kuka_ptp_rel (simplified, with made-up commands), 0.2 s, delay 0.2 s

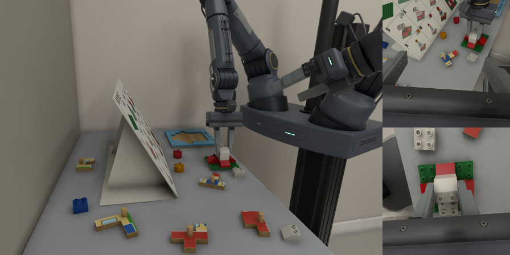R joints -13 48 6 121 -57 19 4, 370 -47 65, 7 16 -98, 93 -37 0, 31. L joints 22 14 -4 113 44 66 36, 409 203 290, 21 -82 -53, -97 -9 -24, 110. Torso joints 575. Base. Camera 921 561 367, -54 -79 -28, -83 56 4

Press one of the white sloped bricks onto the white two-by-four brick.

R: PTP_REL {A1 0.13, A2 -0.02, A3 0.12, A4 -0.07, A5 0.12, A6 0.16, A7 -0.18}
R: GRIP(55.8)
L: PTP_REL {A1 -0.03, A2 -0.05, A3 0.01, A4 -0.03, A5 -0.02, A6 0.07, A7 0.12}
L: GRIP(70.0)
